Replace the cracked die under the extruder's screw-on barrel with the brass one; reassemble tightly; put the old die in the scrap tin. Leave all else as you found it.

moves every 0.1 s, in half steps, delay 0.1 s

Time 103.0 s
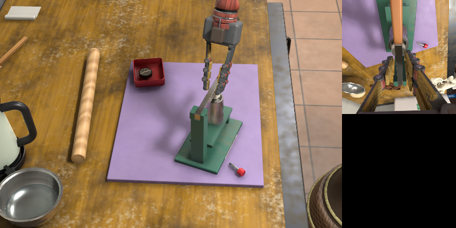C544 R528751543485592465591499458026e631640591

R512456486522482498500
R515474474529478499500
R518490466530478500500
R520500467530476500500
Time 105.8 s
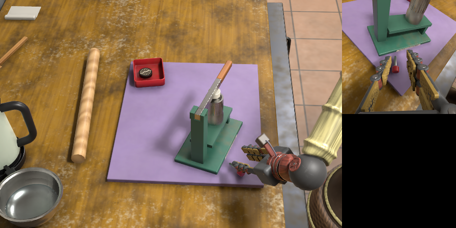C544 R546786504460559570573474563035e631690526

hold
hold
hold
hold
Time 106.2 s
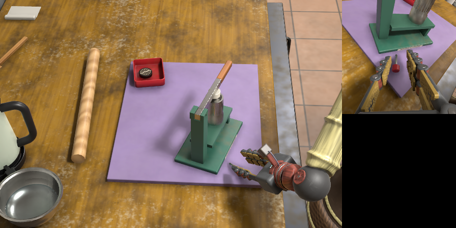C544 R546789504456554572570470565035e632693525

hold
R503512499498502499496
R503526497498504499500
R503534499500504500500
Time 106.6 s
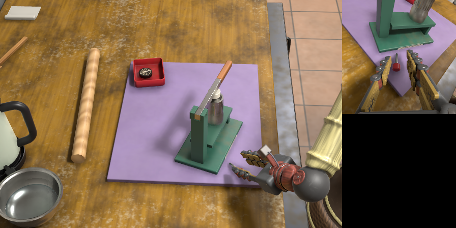C544 R546790504457555572570471565035e632694524

R502528501
R503514503500500500478
R503502503
hold
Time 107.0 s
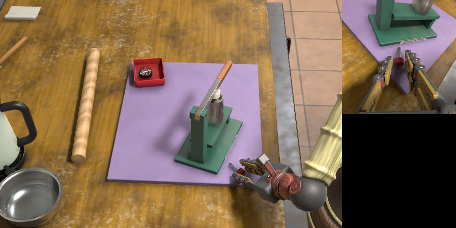C544 R546796503459555573571470563028e630700523

hold
hold
R502478501499498502500
R501456503497494503500
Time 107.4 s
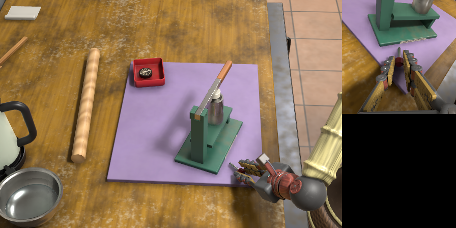C544 R546796503458555572571470563019e630700523

R498428504491486507500
R497410507488480508500
R492398510485476509500
R488398512485474511500
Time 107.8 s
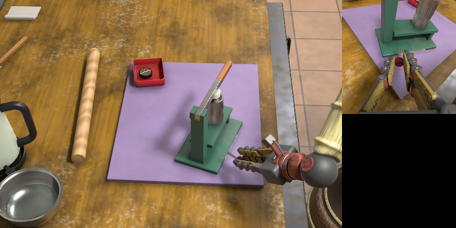C544 R546784504449557565566477571019e635684528

R482400516485474511500
R478404521485474509500
R476414522485476509500
R476428521487478510500
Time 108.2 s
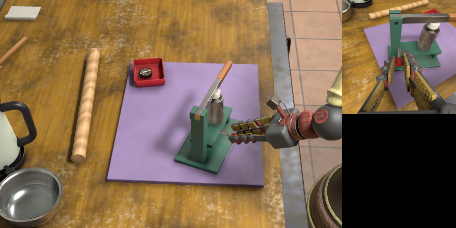C544 R541761508432559545550492586019e642660540

R478448517491484507500
R479464515494490504500
R488482508
hold
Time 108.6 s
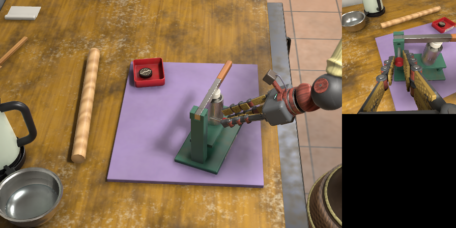C544 R536752511426558533541500591019e645650550

R504496502
hold
hold
hold
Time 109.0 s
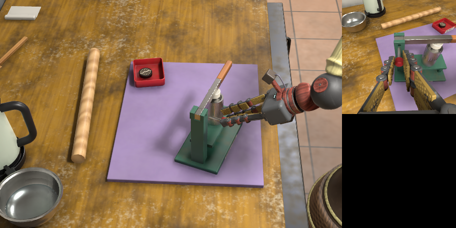C544 R536752511426558533541499591019e645650551

R502496505
hold
hold
hold
R498494504499498502500
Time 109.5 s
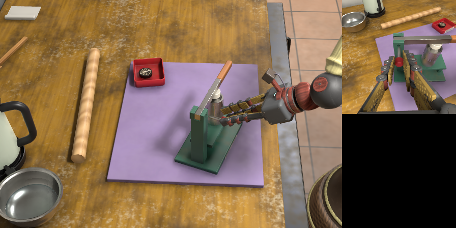C544 R536752511426558533541499591019e645649551

R492496508
R487496510500498500500
R482494512
R480494511
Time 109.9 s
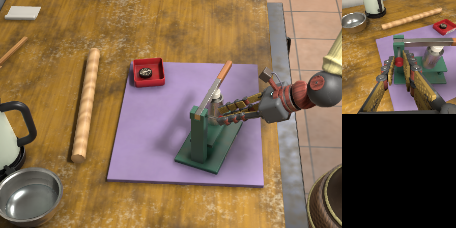C544 R533752512425558532539500592019e644649552

R479496513
R477496514
R477496514
R483496510
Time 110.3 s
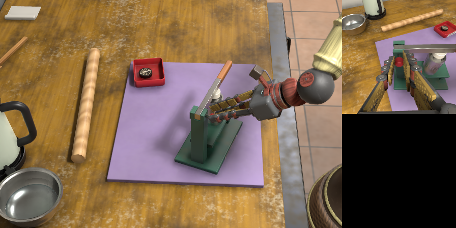C544 R529752514425558532539500592019e642650553

R491494507
R498494506
hold
hold
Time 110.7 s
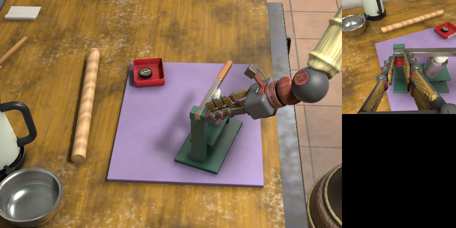C544 R526752515425558532539500592019e640651553

R500496504500500500518
hold
hold
hold
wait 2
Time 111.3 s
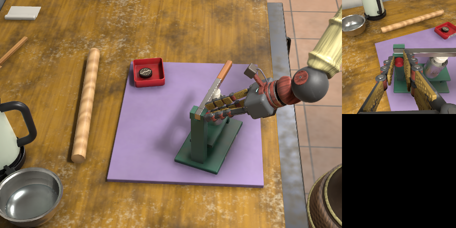C544 R526752516425558532539500592023e640651553

hold
hold
hold
hold
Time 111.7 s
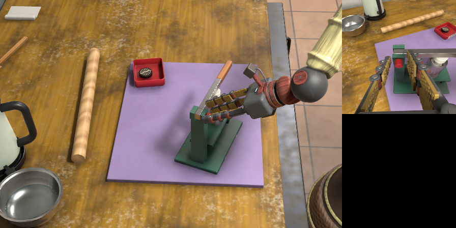C544 R526752516425558532539500592037e640651553

hold
hold
R504496500
hold
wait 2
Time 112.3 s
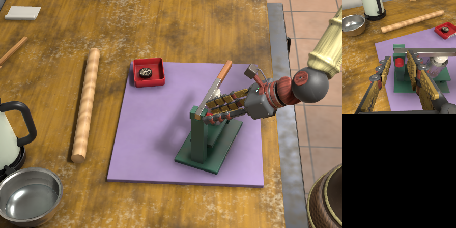C544 R526752515425558532539500592037e640651553

R517482496
R532468490
R546452484
R548444483500500500533
